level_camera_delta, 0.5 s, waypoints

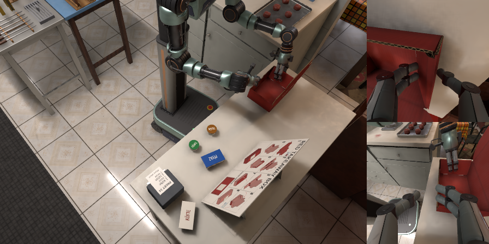R 347 1036 850, 43 62 66, 83 1 -56, 30, tips 0 -24 145, 12 23 146, -12 23 146. L 556 1149 940, 5 91 -40, 67 27 69, 35, tips 0 26 145, 12 -26 146, -12 -25 146. Base. Camera 2024, 1 87 49, 100 -1 0

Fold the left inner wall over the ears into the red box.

R502501501500500500499t500500500i500501500m500500500 L516514508526496509491t500490498i500507499m500506499 B500500500
